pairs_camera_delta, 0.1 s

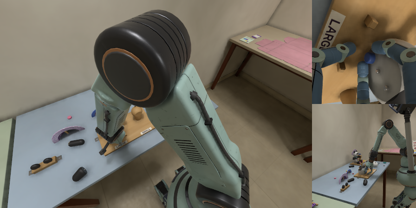R -214 174 676, -20 32 92, -52 -84 18, 28, tips 0 -22 146, 20 10 146, -20 9 147. Base. Head -31 52. Camera 675, 0 -62 -79

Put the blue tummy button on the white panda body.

position x=+1 y=+1 z=+0 grip=+7 thumb thumb_x=+0 thumb_y=-3 thumb_z=+1 index index_x=+2 index_y=+4 index_z=+1 middle middle_x=-2 middle_y=+5 middle_z=+1 | base forward=+0 left=+0 turn_left=+0.0 | head pan=+0.1 tilt=+0.0
